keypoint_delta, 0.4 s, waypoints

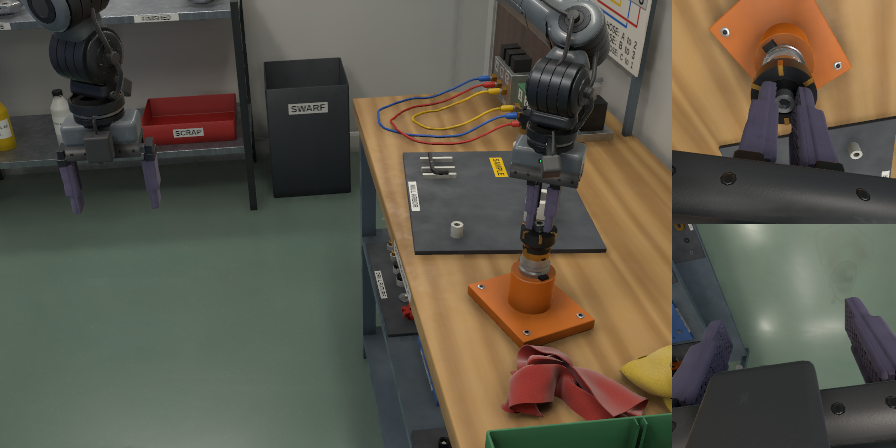R -317 511 918, 0 100 0, -100 0 -10, 94. L 287 592 971, 0 100 0, -91 0 41, 15. Base. Camera 764, -1 52 85, 100 3 0

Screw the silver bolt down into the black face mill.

L500500500489499505511499495 B500500500
